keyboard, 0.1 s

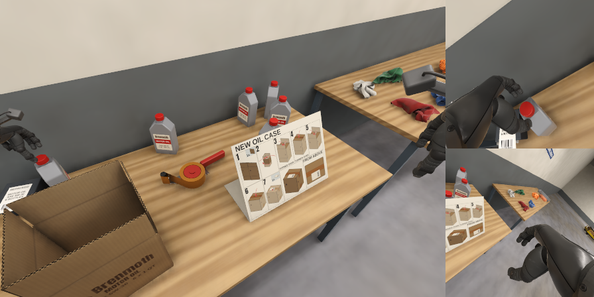R 360 262 256, 9 99 11, 63 -14 76, 58, tips 15 10 125, 24 83 125, 6 83 125, -10 40 66, -22 39 60. L -628 481 490, 13 99 7, 49 0 -87, 58, tips 15 -10 125, 24 -83 125, 6 -83 125, -10 -40 66, -22 -39 60. Base. Head 0 43. Camera 1484, 0 69 72, 100 0 0

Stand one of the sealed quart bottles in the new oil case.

-
